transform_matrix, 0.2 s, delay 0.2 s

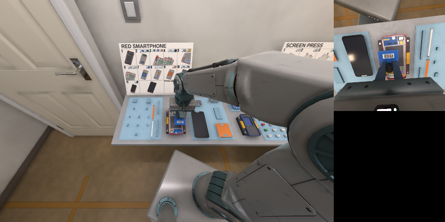R 294 255 69, 0 -1 -100, -42 91 -1, 19. Base. Head 26 55. Camera -11 182 553, 52 25 -82, 44 -90 0
matrix: -0.907 -0.422 0.002 0.294 -0.422 0.907 -0.006 0.255 0.001 -0.006 -1.000 0.069; gripper: 0.019
base: 0.000 0.000 0.000
head: 0.452 0.959

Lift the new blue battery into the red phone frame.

matrix: -0.903 -0.430 0.001 0.281 -0.430 0.903 0.002 0.271 -0.001 0.001 -1.000 0.063; gripper: 0.000
